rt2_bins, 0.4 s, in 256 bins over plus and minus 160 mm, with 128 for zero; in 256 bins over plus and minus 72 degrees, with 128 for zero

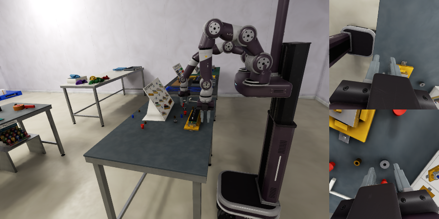R 541 -189 55, -1 0 -100, 81 59 -1, 45. L 322 260 121, 0 0 -100, 100 0 0, 25. Base. Camera 244 1209 569, 31 -88 -36, -95 -30 -7

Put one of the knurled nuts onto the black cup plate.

0 129 128 126 128 128 133 133 128 128 128 128 128 128 187 128 128 128
